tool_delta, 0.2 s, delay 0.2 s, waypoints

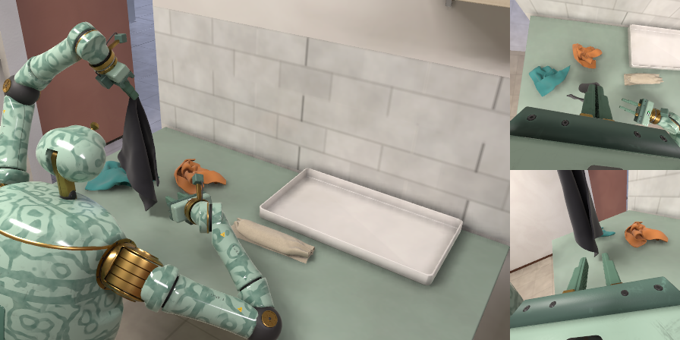R -207 816 1240, -55 25 79, 82 -1 57, 27. L -329 555 1367, 39 83 41, 72 1 -69, 3. Base. Camera 972, 1 50 87, 100 -2 0

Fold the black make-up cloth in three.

R501498498500500501500 L499501497500501500501 B441500499
